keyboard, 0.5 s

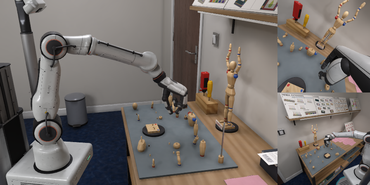R 164 552 1189, -1 100 -1, 100 1 7, 1, tips 22 48 175, 23 80 176, 9 62 104, -14 58 92, -30 56 84. Camera 697, -1 35 94, 100 3 0

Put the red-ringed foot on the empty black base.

> d38 r4 w108 q5 z6 thumb -1 -3 2 index -1 6 2 middle 0 0 1 ring 0 0 1 little -1 0 1
